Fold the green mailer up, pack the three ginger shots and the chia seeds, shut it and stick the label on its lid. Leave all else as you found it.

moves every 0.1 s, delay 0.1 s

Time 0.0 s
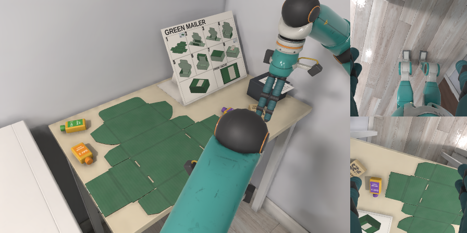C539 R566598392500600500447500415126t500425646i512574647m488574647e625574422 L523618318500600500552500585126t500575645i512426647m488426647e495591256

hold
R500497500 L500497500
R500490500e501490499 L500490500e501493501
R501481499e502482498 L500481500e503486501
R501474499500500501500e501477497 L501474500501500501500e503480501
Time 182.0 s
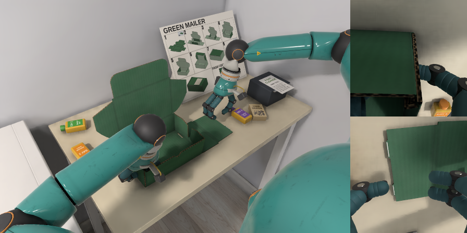C539 R539641427484598487423480440048t500467630i512532630m488532630e620571418 L474648368479595522422497438004t500511628i512490630m488490630e438601299

hold
L501500499
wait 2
L500500500
hold
R500504500
R499511499
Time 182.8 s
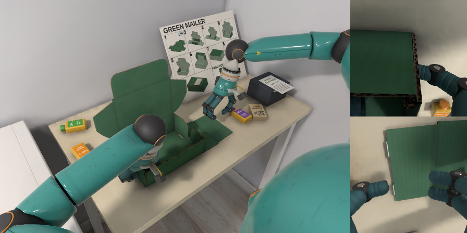C539 R539641427484598487423480440048t500467630i512532630m488532630e620571418 L474648367479595522422497437004t500511628i512490630m488490630e438601299

R499517499
R499518499
R499515499
R500511500e497501501
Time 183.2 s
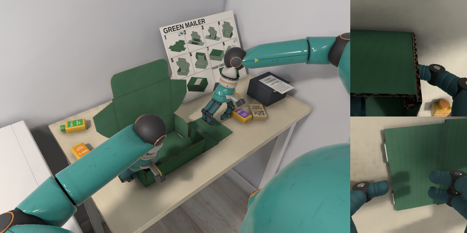C539 R539648427484598487423480440048t500467630i512532630m488532630e619574419 L474648367479595522422497437004t500511628i512490630m488490630e438601299

R500509500
R500508500
R500506500
R500505500
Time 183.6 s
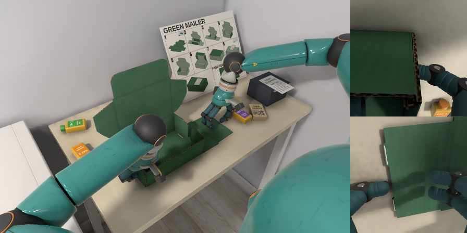C539 R539651427484598487423480440047t500468629i512532630m488532630e618575419 L475648367479595522422497438004t500511628i512490630m488490630e438601299

hold
Rt500498502
hold
R499503498 Li500515492m500516490
R497502497t500497502
R495502496t500498502
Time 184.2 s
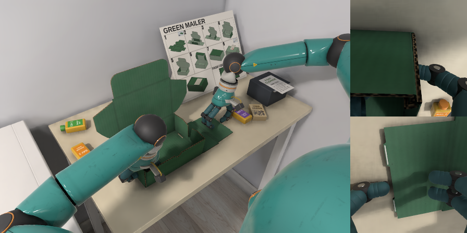C539 R539651427485598488423480440047t500468628i512532630m488532630e618575419 L475648367479595522422497437004t500511628i512490630m488490630e438601299

R494502495t500498502
R494503495
R494503495t500499502
R494503494t500501502
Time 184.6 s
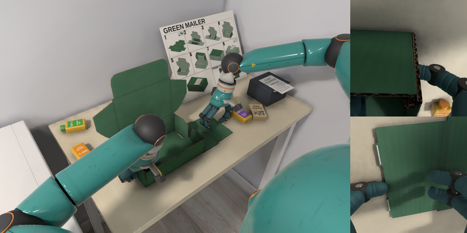C539 R537651426485598488423480440049t500465629i512532630m488532630e616575419 L474648367479595522422497438004t500511629i512490630m488490630e438601299

R493504493t500503502
R493503494
R495500495t500507501
R496498496t500508500
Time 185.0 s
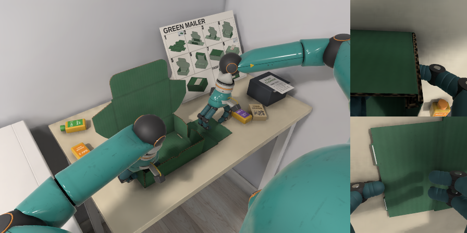C539 R536650425485598489422481440054t500461630i512532630m488532630e615575419 L474648367479595522422497437003t500511629i512490630m488490630e438601298

R496497496t500510499
R496493496t500511498
R496487496501499500500t500512498
R494484495502499498500t500513497
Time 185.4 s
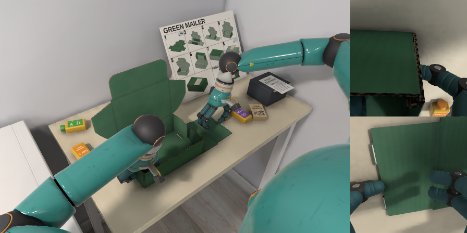C539 R535649424485598488423481440054t500461632i512532630m488532630e615575419 L474648367478595521422497437003t500512629i512491630m488491630e438601298

R492484494501500498500t500513497
R491485492501500498500t500513496
R490486491t500513497
R488489490500499499500t500513497
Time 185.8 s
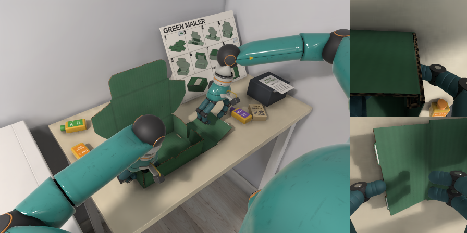C539 R534642424489599491422486439051t500463632i512532630m488532630e613572420 L474648367478595521422496437003t500512629i512491630m488491630e438601298

R487491489
R485493488t500512499
R485496487
R485500487
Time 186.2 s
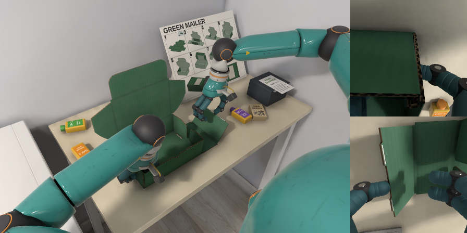C539 R530636421490599492422488439045t500470629i512532630m488532630e609570420 L474648367478595522422496437003t500512629i512491630m488491630e438601298

R486502488t500501502
R490503491t500497504
Rt500493504
Rt500492504
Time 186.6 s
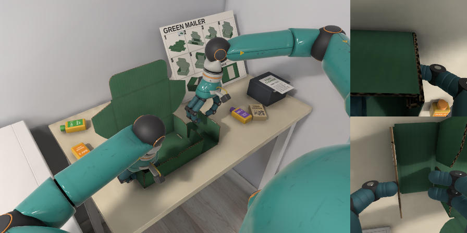C539 R524634416490599492422487439037t500478627i512532630m488532630e604570420 L474648367479595522422497437003t500512629i512491630m488491630e438601298

R500504499t500491504
Rt500491504
Rt500492504
Rt500492503
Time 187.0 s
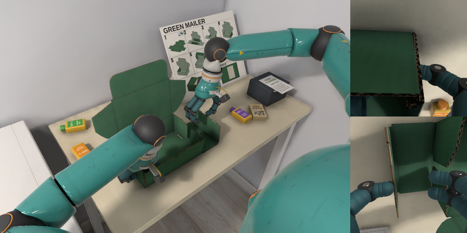C539 R524634416490599492422487439042t500473628i512532630m488532630e604570420 L474648367479595522422497437003t500512629i512491630m488491630e438601298

hold
Lt500481486i500513492
hold
Rt500496504
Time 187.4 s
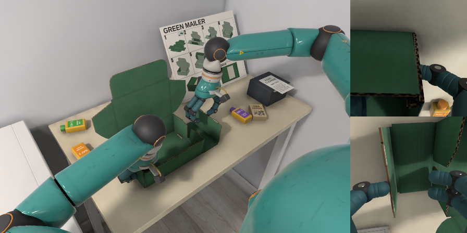C539 R524634416490599492422487439046t500468628i512532630m488532630e604570420 L474648367479595522422497437003t500512629i512491630m488491630e438601298

R500507498t500497504
R498510495498500501500
R497513493498500502500
R499516493497499502500t500497504
